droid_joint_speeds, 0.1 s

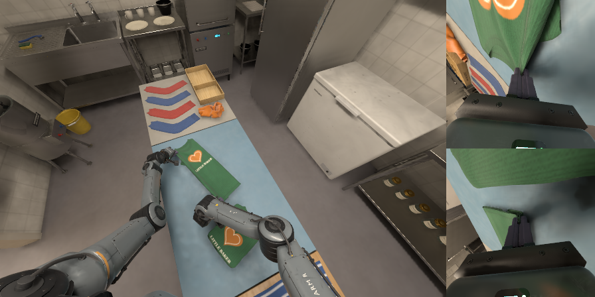R joints 46 -15 -112 55 -57 -66 96, 377 84 29, 56 -20 -81, -71 38 -59, 5. L joints 22 2 50 52 -19 -41 32, 582 472 30, 63 -1 -77, -71 38 -59, 5. Torso joints 622. Base. Head 17 60. Camera 223 20 918, 48 15 -87, 30 -95 0

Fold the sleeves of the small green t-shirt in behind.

[0.14, 0.21, 0.30, 0.37, -0.37, -0.07, 0.08, 1.00, 0.02, -0.11, -0.10, 0.32, 0.09, -0.25, 0.08, 1.00, 0.000, 0.000, 0.000, 0.00, 0.00, 0.00]
